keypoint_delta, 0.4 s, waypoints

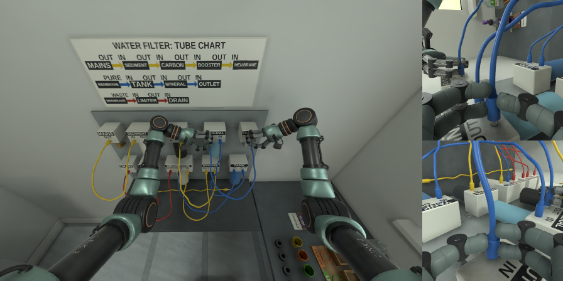R 173 435 477, -74 66 15, -67 -74 -8, 6, tips 0 -12 130, 12 10 131, -12 11 132. L -3 434 470, 90 43 -1, -43 90 11, 5, tips 0 12 130, 12 -9 131, -12 -11 132. Base. Head 0 41. Camera 861, 0 65 76, 100 0 0

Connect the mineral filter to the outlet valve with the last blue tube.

R500501507496495500504503501t500523482i500481488m500478486 L497499518502495486498504487t500477481i500519486m500522485 B501501500 E502505
